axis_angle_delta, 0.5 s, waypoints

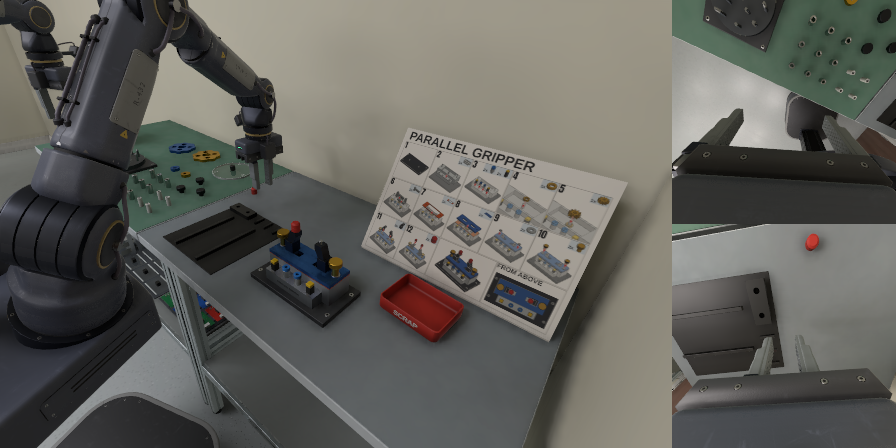R 536 -209 100, -1 0 -100, 92 -38 -1, 30. L 434 297 230, 0 0 -100, 0 -100 0, 110. Base. Camera -172 -666 494, 80 28 -53, 35 -94 4

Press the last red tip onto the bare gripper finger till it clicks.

right position: 9.5 9.4 -5.2; rotation: 0.26 -0.44 -0.86 1.4
left position: 0.0 0.0 0.0; rotation: -0.30 0.95 0.01 0.1
base: 0.0 0.0 0.0
